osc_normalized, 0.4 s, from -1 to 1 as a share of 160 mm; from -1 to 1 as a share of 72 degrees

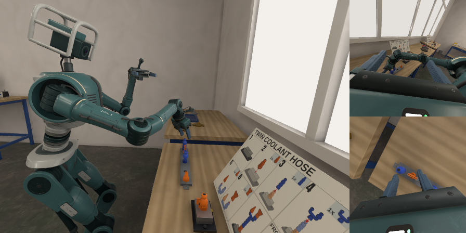R 610 -74 124, 39 19 -90, 41 -91 -1, 50. L 409 130 461, 30 -95 -7, -95 -30 4, 110. Base. Camera 284 -912 455, 28 93 -24, 96 -28 3

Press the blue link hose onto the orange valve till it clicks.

[0.033, 0.174, -0.041, 0.003, -0.022, 0.028, 0.10, 0.000, 0.000, 0.000, 0.000, 0.000, 0.000, -1.00, 0.000, 0.000, 0.000]
